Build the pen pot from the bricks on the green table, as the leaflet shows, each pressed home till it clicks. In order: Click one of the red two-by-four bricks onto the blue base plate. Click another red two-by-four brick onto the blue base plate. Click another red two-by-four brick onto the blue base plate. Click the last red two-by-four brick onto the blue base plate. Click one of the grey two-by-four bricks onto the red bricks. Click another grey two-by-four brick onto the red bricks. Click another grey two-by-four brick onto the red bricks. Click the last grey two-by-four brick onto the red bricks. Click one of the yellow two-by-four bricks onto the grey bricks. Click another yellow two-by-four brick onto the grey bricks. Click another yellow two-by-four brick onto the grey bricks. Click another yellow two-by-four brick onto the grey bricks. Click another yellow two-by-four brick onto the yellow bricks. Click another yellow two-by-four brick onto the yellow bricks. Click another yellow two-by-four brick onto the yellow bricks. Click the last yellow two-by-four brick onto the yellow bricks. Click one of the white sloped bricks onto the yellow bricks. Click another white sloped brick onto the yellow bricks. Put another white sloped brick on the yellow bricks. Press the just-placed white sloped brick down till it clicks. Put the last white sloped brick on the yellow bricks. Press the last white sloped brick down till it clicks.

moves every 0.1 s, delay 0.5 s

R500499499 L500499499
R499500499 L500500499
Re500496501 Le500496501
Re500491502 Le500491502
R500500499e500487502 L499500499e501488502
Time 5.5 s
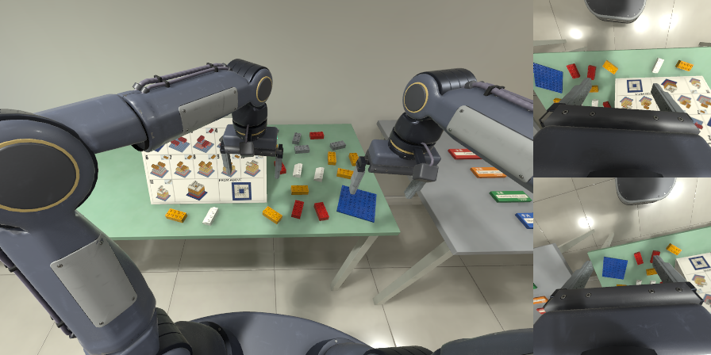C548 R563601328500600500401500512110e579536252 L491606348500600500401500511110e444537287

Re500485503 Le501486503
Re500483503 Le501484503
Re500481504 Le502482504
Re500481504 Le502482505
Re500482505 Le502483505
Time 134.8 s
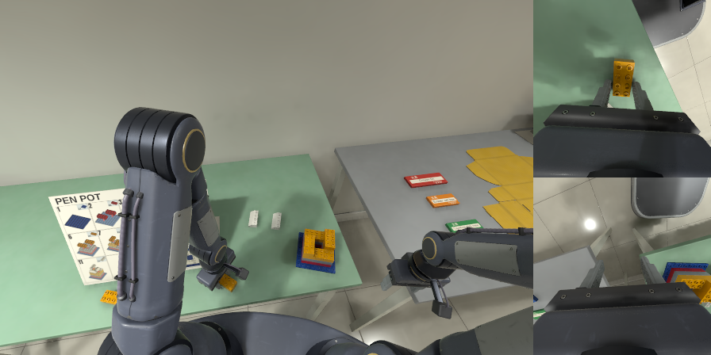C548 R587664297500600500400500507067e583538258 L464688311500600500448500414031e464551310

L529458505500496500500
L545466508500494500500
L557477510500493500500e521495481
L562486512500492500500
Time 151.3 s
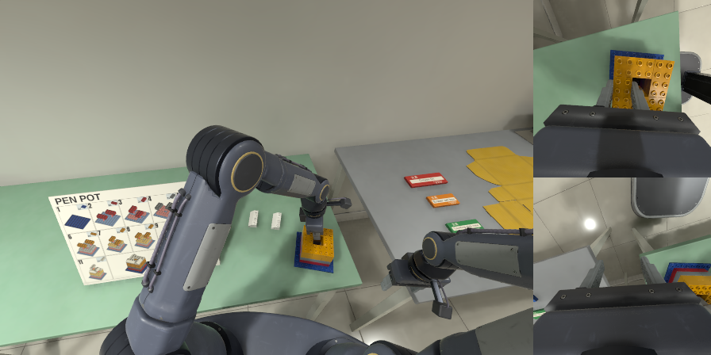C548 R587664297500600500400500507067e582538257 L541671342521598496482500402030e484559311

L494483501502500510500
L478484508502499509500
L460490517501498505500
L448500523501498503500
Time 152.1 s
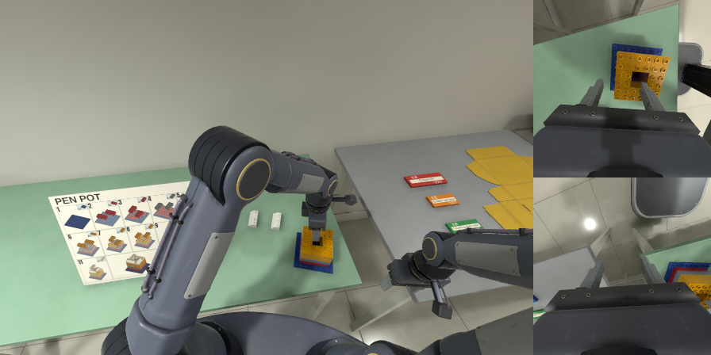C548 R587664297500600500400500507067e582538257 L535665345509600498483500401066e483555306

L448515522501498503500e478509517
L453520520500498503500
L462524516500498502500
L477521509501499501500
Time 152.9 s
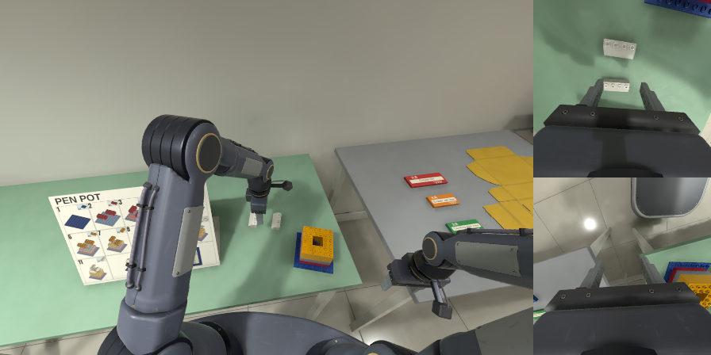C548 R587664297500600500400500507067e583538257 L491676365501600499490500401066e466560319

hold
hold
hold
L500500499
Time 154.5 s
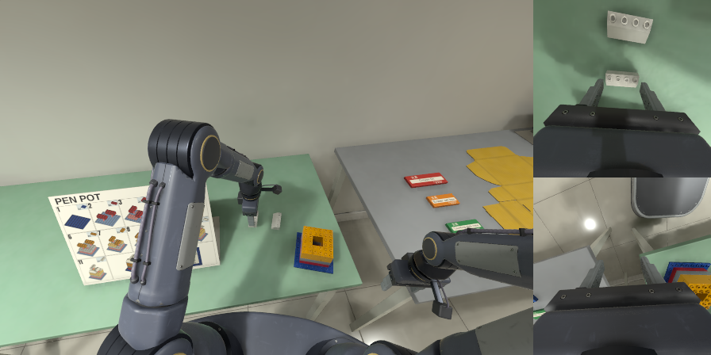C548 R587664297500600500400500507067e582538257 L487682366500600500491500400066e466563322

L499512499
L499508499
hold
hold
hold
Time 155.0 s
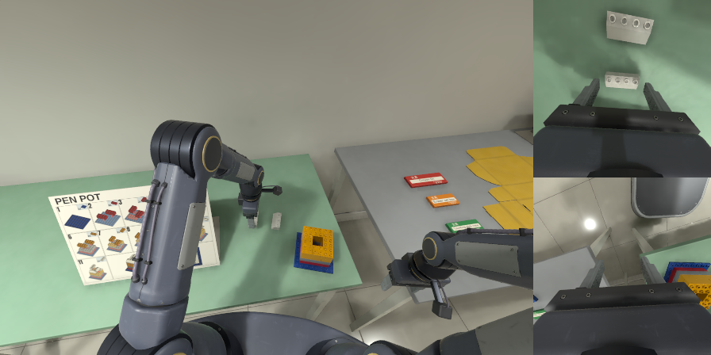C548 R587664297500600500400500507067e582538257 L487685367500600500491500400092e467564323

L500501499500500500460
L500502499500500500460
L499501500500500500460
L499500500
L499500499500500500460
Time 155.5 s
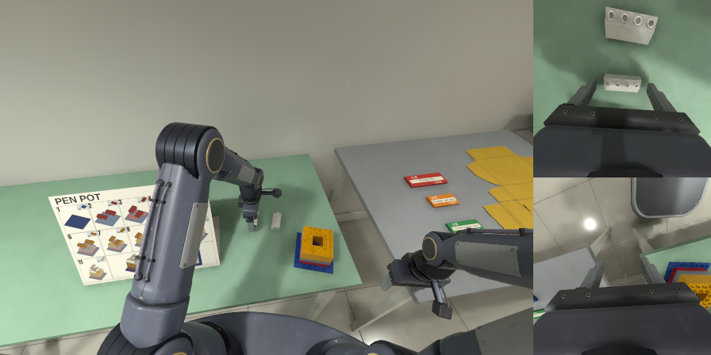C548 R587664297500600500400500507067e582538257 L487687366500600500491500400092e467566324

L499500499500500500460
L499499499500500500460
L500498499500500500490
L500490499500500500490
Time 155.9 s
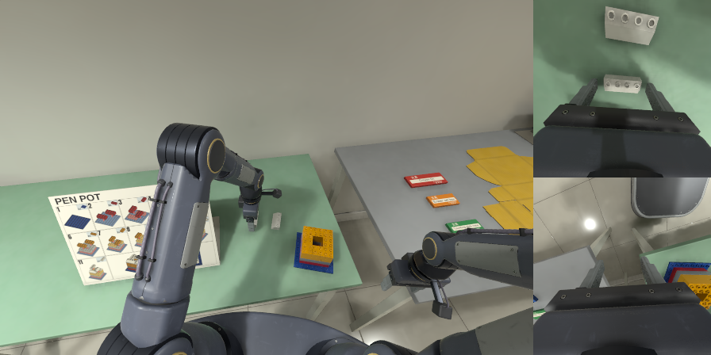C548 R587664297500600500400500507067e582538257 L487688366500600500491500400074e467566324

L502479499500501500490
L511465495500509500500
L521455490500517500500
L530462485500525500500
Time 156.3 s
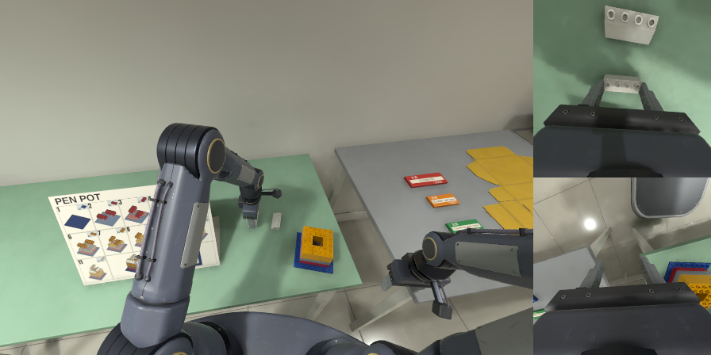C548 R587664297500600500400500507067e582538257 L487688366500600500491500400062e468566324

L537475483500530500500
L541485483500532500500
L541489483500533500500e510501498
L541492482500534500500e510503500
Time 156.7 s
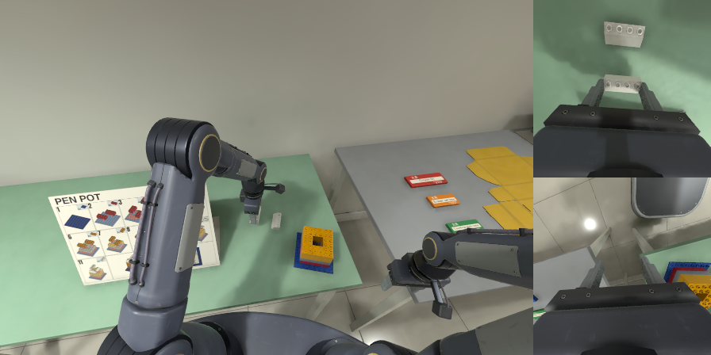C548 R587664297500600500400500507067e582538257 L492674364500600500478500403062e466558317

L541492482500533500500
L541491482500533500500
L541491482500533500500
L541492482500533499500
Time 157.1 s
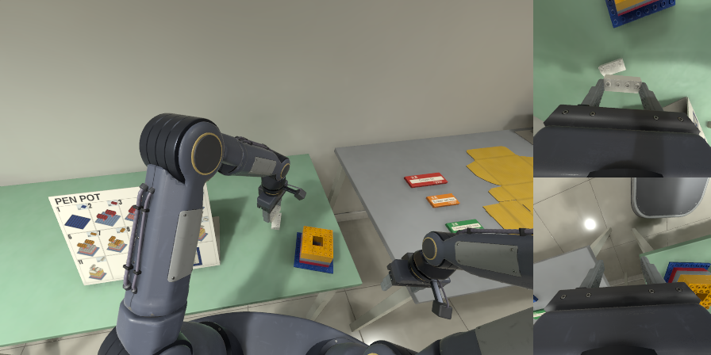C548 R587664297500600500400500507067e582538257 L509666357500600500435500424062e470555313

L540493482500532499500
L536496483500530500500
L532500485500527500500
L522504490500518499500
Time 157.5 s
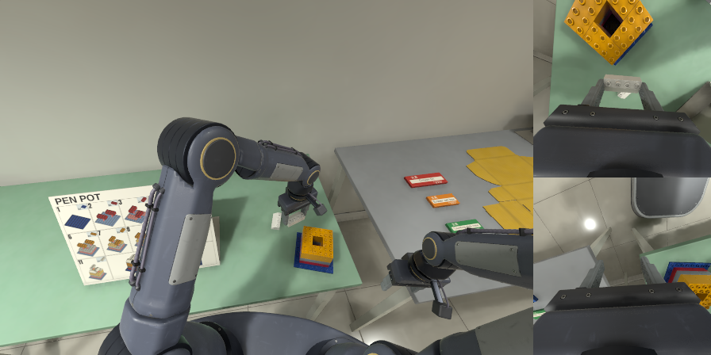C548 R587664297500600500400500507067e582538257 L527663350499600500407499464062e476557313

L512507494500510499500
L505505497
L501501499500501500500
hold
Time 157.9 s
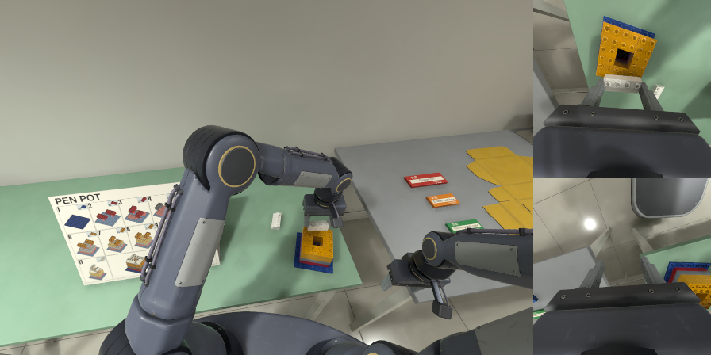C548 R587664297500600500400500507067e582538257 L543661342500600500400500510062e484561313

hold
hold
hold
L498499499
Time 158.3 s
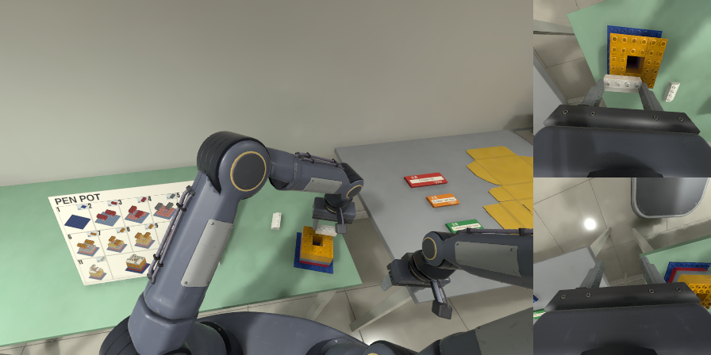C548 R587664297500600500400500507067e582538257 L547663341500600500402500519062e486563313

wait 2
L499499500
hold
L499500499
L497503499
L495505499
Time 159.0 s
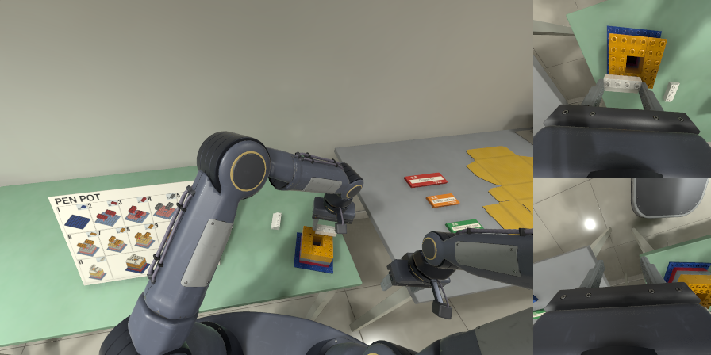C548 R587664297500600500400500507067e582538257 L547663341500600500402500519062e486563314

L495505500
L497504500
L499504499
L499505499
L499507498
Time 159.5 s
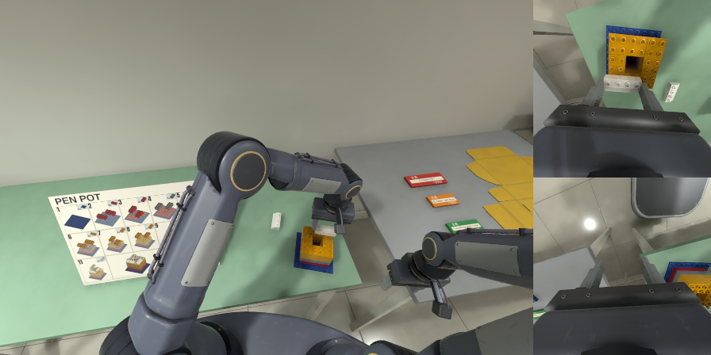C548 R587664297500600500400500507067e582538257 L546665341500600500402500519062e486563314

L498511498
L497515497
L497517497
hold
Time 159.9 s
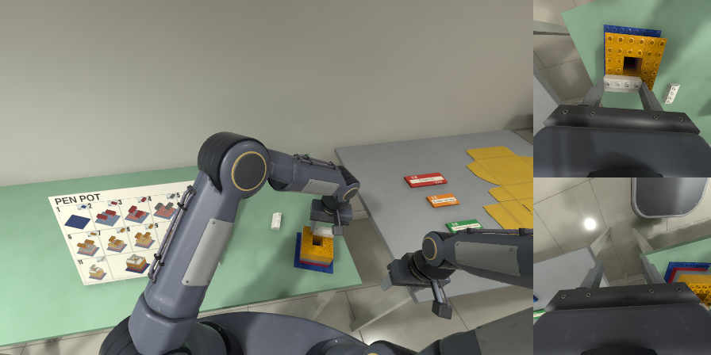C548 R587664297500600500400500507067e582538257 L545666341500600500402500519062e486564314

hold
L498510498
L499505498
L499504499
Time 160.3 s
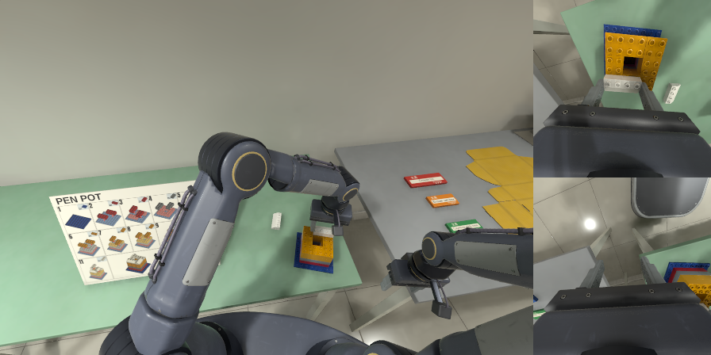C547 R587665297500600500400500507067e583538258 L546667342501600501402501519063e486564315

hold
hold
hold
L499501499
L499499499
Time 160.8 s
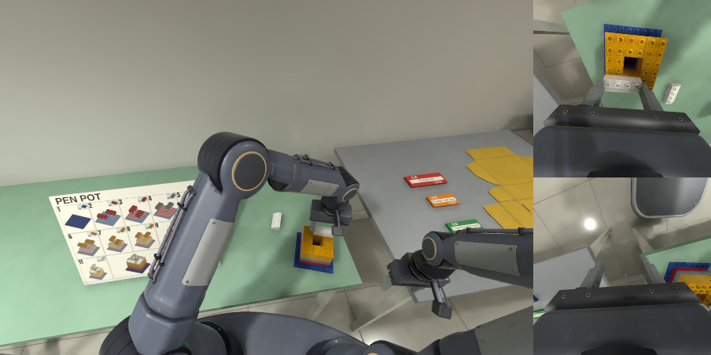C548 R587664297500600500400500507067e582538258 L546666341500600500402500519062e486564314

L499497499
L499495498
L499497499
L499502499
L499504499
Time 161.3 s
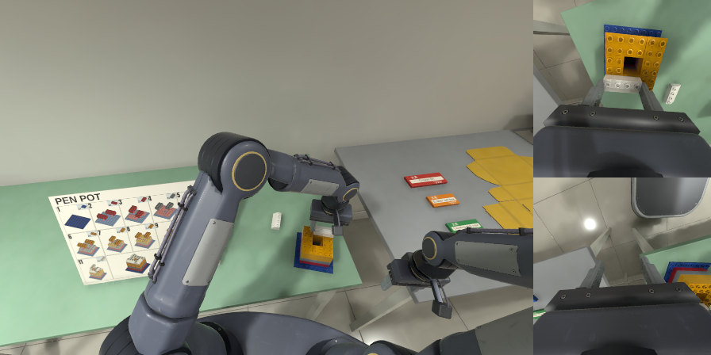C548 R587664297500600500400500507067e582538257 L545666341500600500402500519062e486564314

L499505499
L498507499
L497510498
L497513498
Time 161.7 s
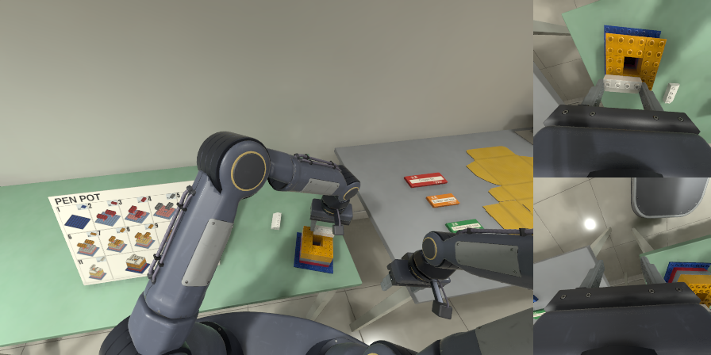C548 R587664297500600500400500507067e582538257 L545666341500600500402500519062e486564314

L496515497e501508506
hold
hold
L497507498
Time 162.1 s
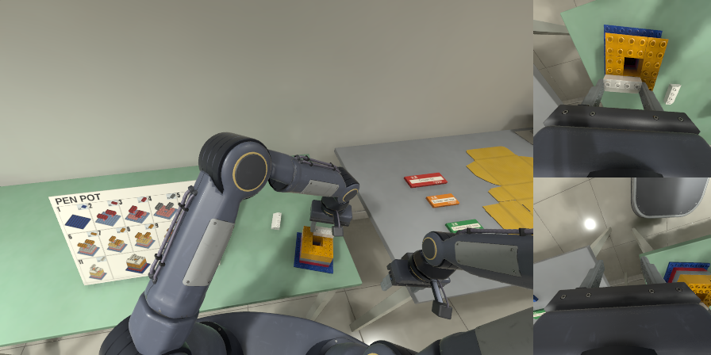C548 R587664297500600500400500507067e582538258 L546667341501600500402500519062e487564315

L498502499
L499501499
hold
hold
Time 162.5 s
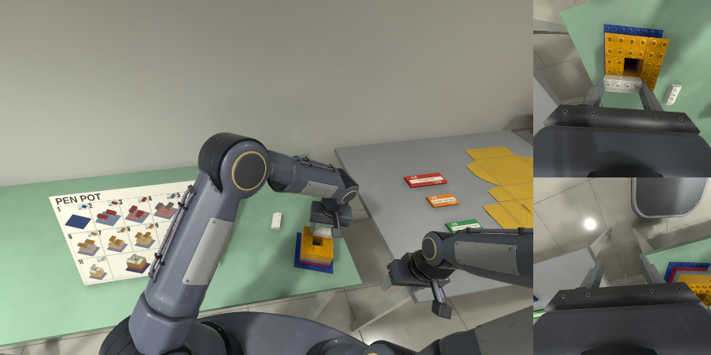C547 R587665297500600500400500507067e582538258 L546668341501600501402501519062e486564315

L498501499
L498501499499500500530
L498500499
hold
L499499499
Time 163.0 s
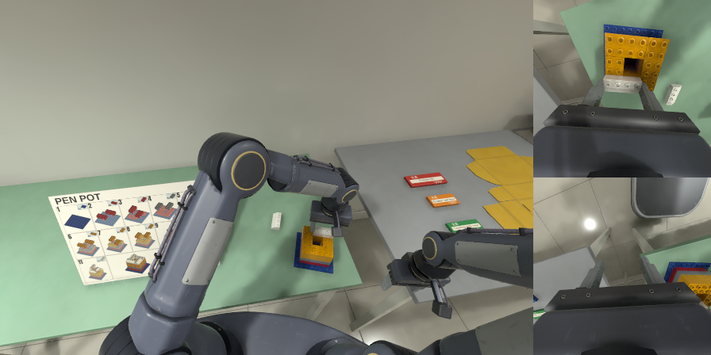C548 R587664297500600500400500507067e582538257 L546667341501600500402501519062e486564315

hold
L500497499
L499494499
L499487499
L496481501
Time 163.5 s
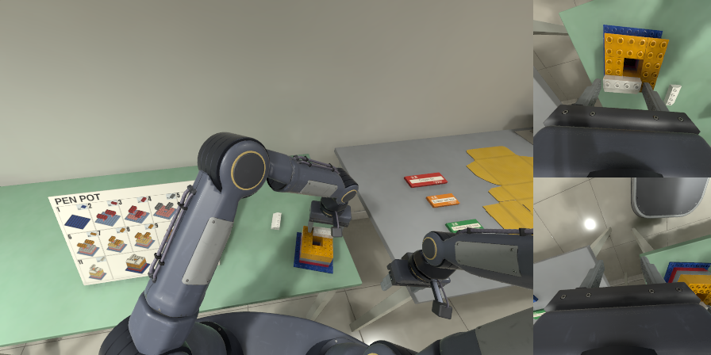C548 R587664297500600500400500507067e582538257 L545668341500600500402500519089e486565315

L481477511501503500500
L464477522500507501500
L453483528500510500500
L450491530500511500500
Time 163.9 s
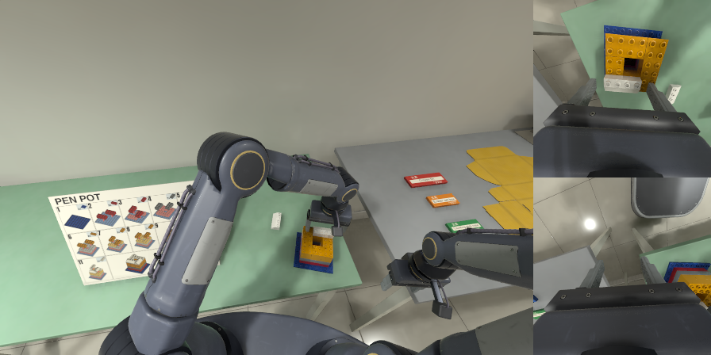C548 R587664297500600500400500507067e582538257 L545666341500600500402501519092e485563314

L448493532500511500500
L448494532500511500500
L448494532500511500500
L449494531500511501500
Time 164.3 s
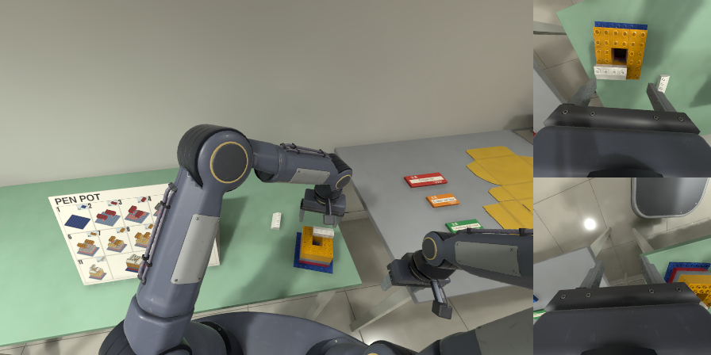C548 R587664297500600500400500507067e582538257 L535657348500600500403500526092e473558316

L448494531501511501500
L448494531501511500500
L446496530500511500500e469510507
L447499528500511500500
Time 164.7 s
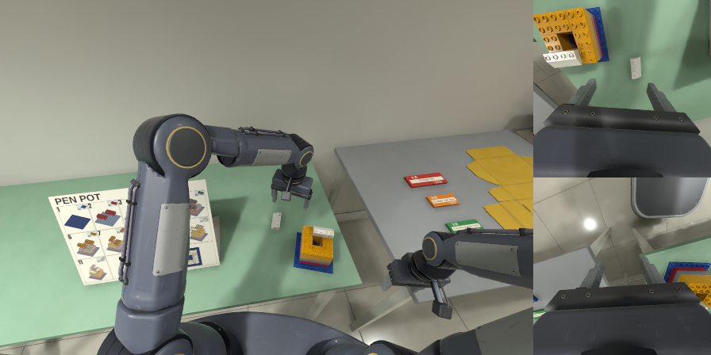C548 R587664297500600500400500507067e582538257 L513654362501600500409501542092e458558319

L445504524500511500500
L444508521500512500500
L444513515501511501500
L443517511501510501500
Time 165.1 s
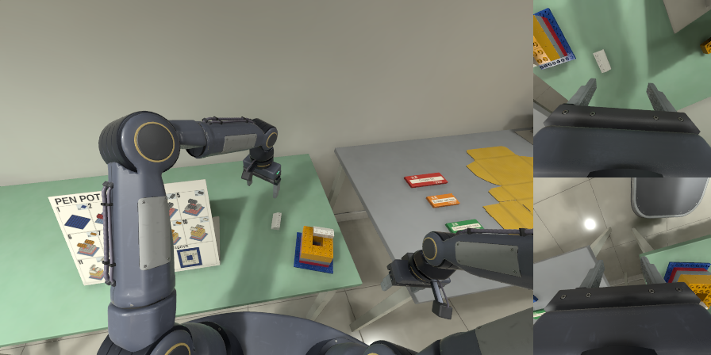C548 R587664297500600500400500507067e582538257 L491651376500600500417500556092e444560321

L442519509500510500500
L443520509500511500500
L444520509501511500500
L445521508501510500500
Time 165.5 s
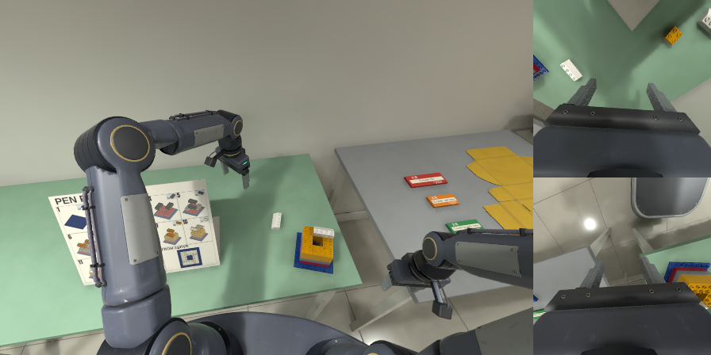C548 R587664297500600500400500507067e583538257 L467654387501600499428501570092e433565323

L444522508500510501500
L446522508500510501500
L451526507500509500500
L461528505501507500500
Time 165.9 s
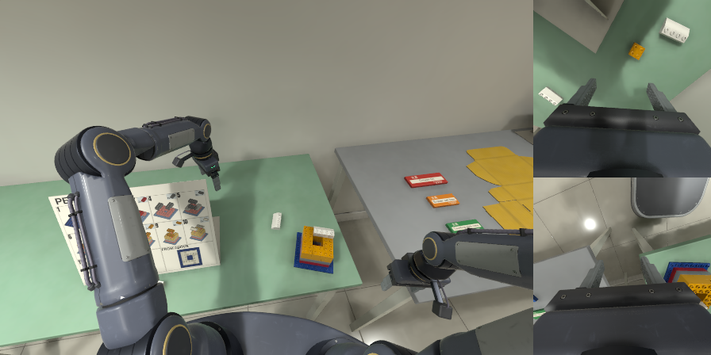C548 R587664297500600500400500507067e583538257 L442663392500600500441500580092e422571323

L478524503501504500500
L491516501
L498508500
hold
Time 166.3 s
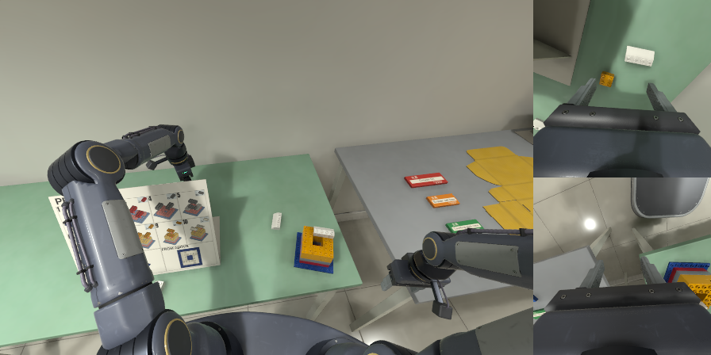C548 R587664297500600500400500507067e583538257 L418673396500600499453501588092e413583325

hold
hold
hold
hold
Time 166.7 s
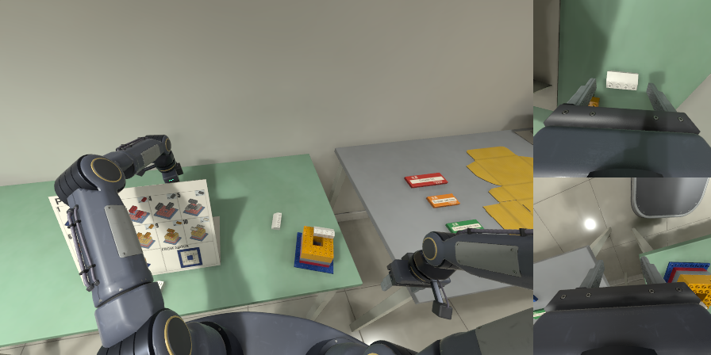C548 R588664297500600500400500507067e583538257 L410682397501600500458500591092e411589327

L502499499
hold
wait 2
L501509499500501500460
L502518500500501500460
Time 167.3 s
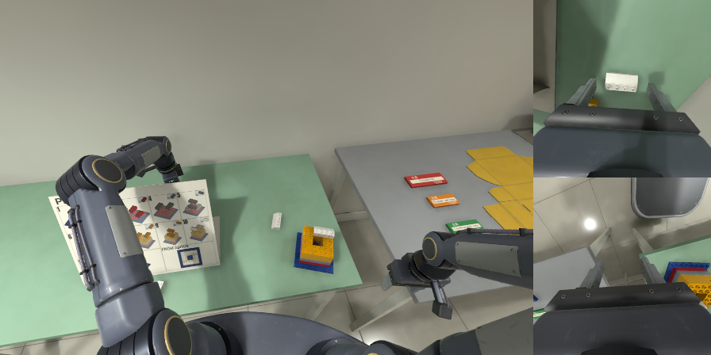C548 R588664297500600500400500507067e583538257 L410682397500600500458500591092e411589327

L502515500500501500460
L501504500500500501460
L500499499500500501460e498502499
L500498499500500500490
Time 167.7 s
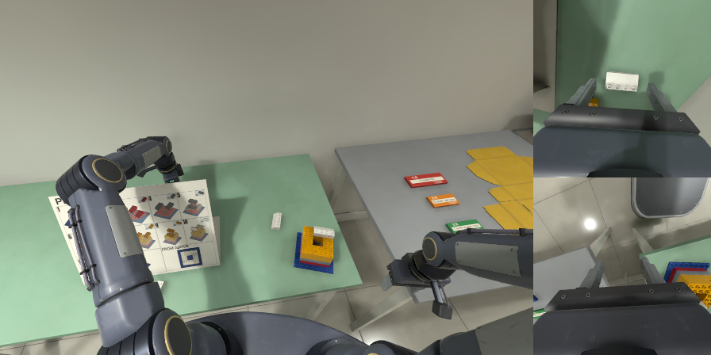C548 R588664297500600500400500507067e583538257 L410683397500600500458500591092e411590327

L500499499500500500490
L500498499501500500490
L500489499
L501478499
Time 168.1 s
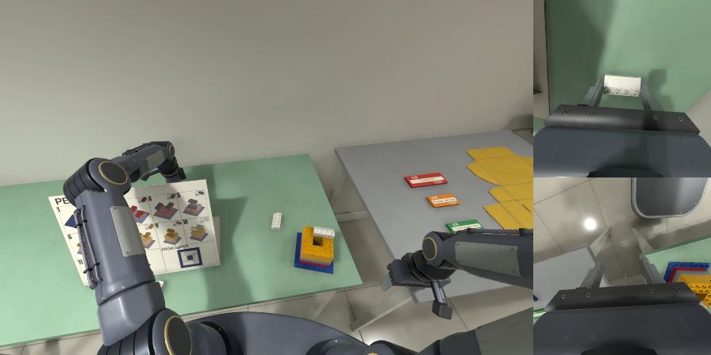C548 R588664297500600500400500507067e583538257 L411688397500600500459500591062e411592328

L509463497500498500500
L519452494499496500500
L532452491499494500500
L543461488500492500500
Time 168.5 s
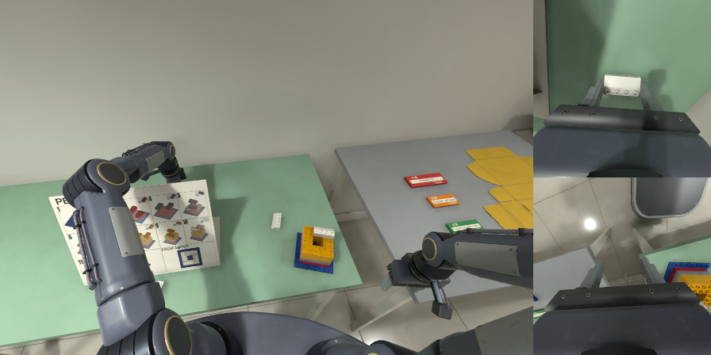C548 R588665297500600500400500507067e583538257 L411688397500600500459500591062e410591327

L551471486500491500500
L555476485499490499500
L555479485499489499500
L555480485500489500500
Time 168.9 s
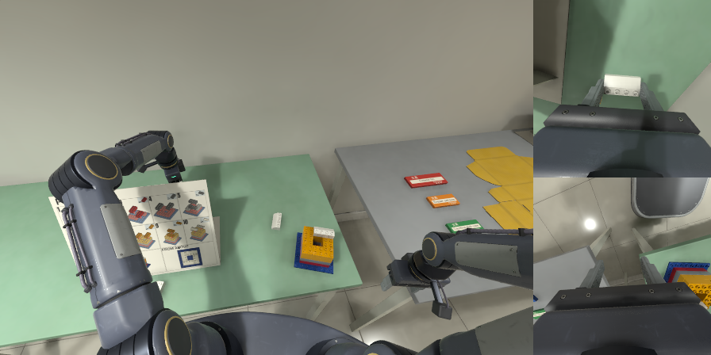C548 R588665297500600500400500507067e583538257 L416671396500600500455500589062e413578323

L556481483500489500500
L557482481500489500500e521486496
L555486477500489500500
L553492473500489499500
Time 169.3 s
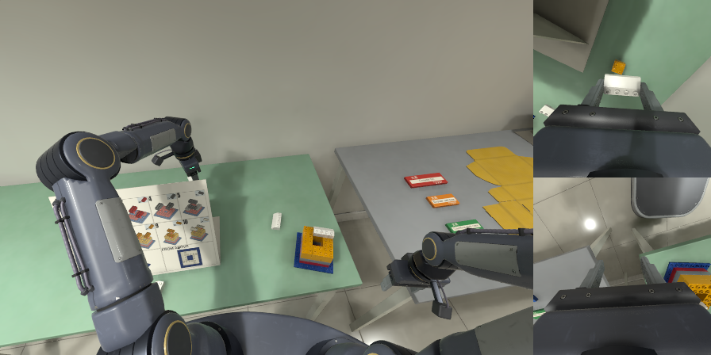C548 R587665297500600500400500507067e583538257 L438658390500600500443500582062e422567320

L552496467500488499500
L549500464500488500500
L547503463500489500500
L547504461499489499500
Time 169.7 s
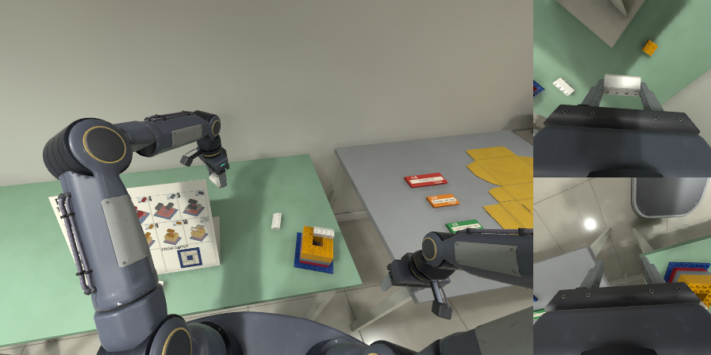C548 R587665297500600500400500507067e583538257 L463651382499600500430499571062e432560318

L548505460499488499500
L547505461500488500500
L548505460500488500500
L546504462500489499500
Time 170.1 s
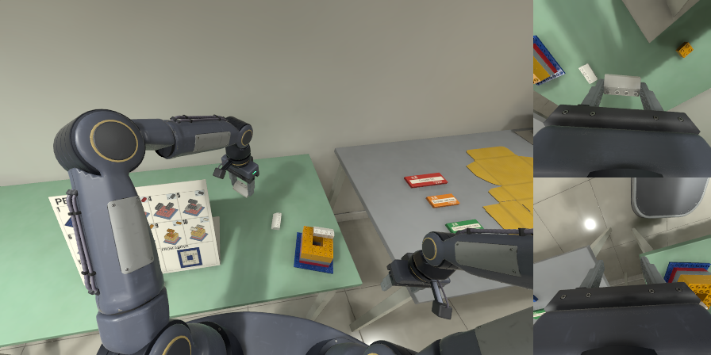C548 R587665297500600500400500507067e583538257 L485650368499600501418499558062e442554315

L546505462500489499500
L545506462500489500500
L542508465500489500500
L537510469500491499500e530506496
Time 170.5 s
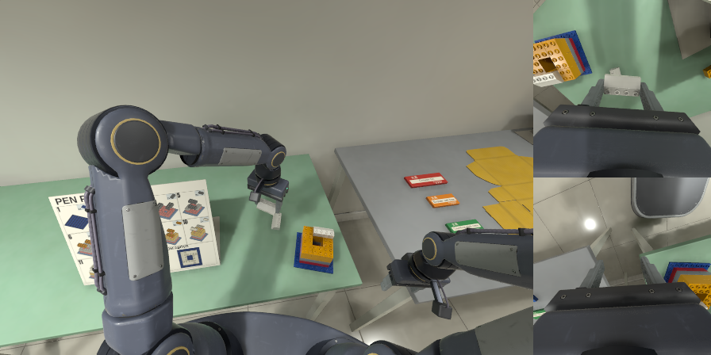C548 R587665297500600500400500507067e582538257 L506652351499600500409499542062e455551312

L524511479500494499500
L512511489
L503506496500499500500
L500502498
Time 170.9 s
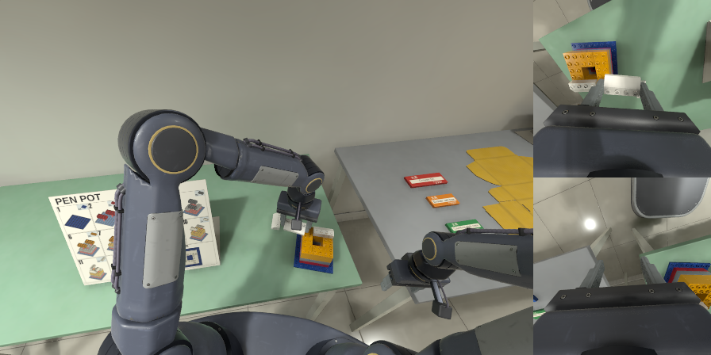C548 R587665297500600500400500507067e582538258 L526655335499600500404499527062e470551308

hold
L499499499500500499500
hold
hold
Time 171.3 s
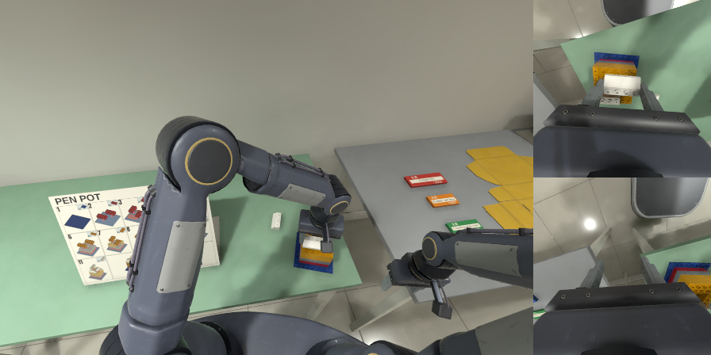C548 R587664297500600500400500507067e582538257 L535660327500600500402500519062e477553308

hold
hold
L498500500
hold
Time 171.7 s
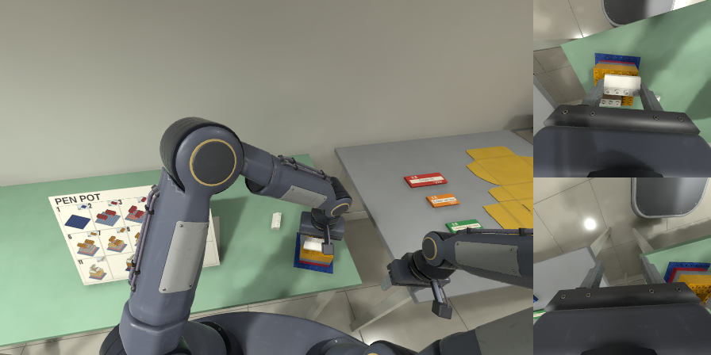C548 R587664297500600500400500507067e582538257 L535660327500600500402500519062e476553308

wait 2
L498505499
L498511500
L498511500
L499508500
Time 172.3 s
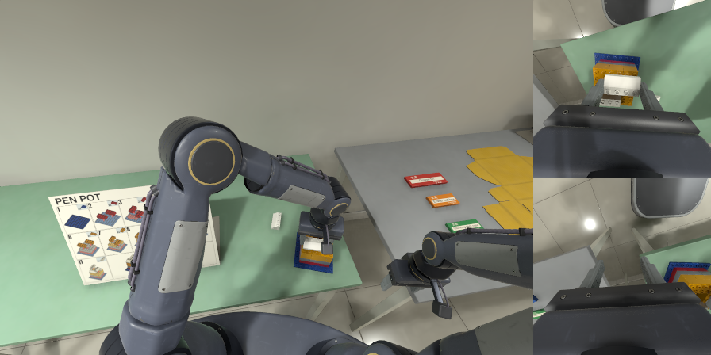C548 R587664297500600500400500507067e582538257 L535660327500600500402500519062e476553308

L499506499
L499504499
L499504499
L499504499
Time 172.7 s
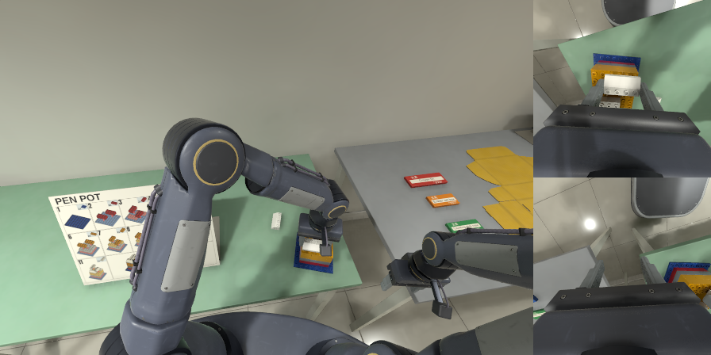C548 R587664297500600500400500507067e582538257 L535664327500600500402500519062e478554309

L498506499
L498508498
L497511498
L497513498
